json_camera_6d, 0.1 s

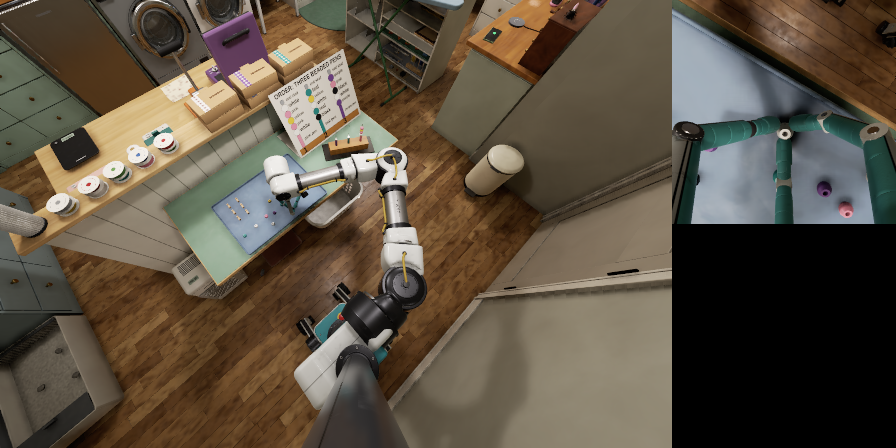R -192 -71 1029, 0 36 93, -74 63 -24, 11, tips 0 -11 199, 10 6 199, -11 7 199. Base. Camera 952, 0 -36 -93
{"arm": {"position": [-0.192, -0.071, 1.029], "rotation": [0.677, 0.687, -0.264, -0.736, 0.632, -0.240], "gripper": 0.011, "thumb": [0.000, -0.011, 0.199], "index": [0.010, 0.006, 0.199], "middle": [-0.011, 0.007, 0.199]}, "base": [0.000, 0.000, 0.000]}

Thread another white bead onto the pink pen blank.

{"arm": {"position": [-0.190, -0.081, 1.012], "rotation": [0.677, 0.688, -0.263, -0.736, 0.632, -0.240], "gripper": 0.000, "thumb": [0.000, -0.006, 0.198], "index": [0.004, 0.002, 0.197], "middle": [-0.005, 0.003, 0.197]}, "base": [0.000, 0.000, 0.000]}
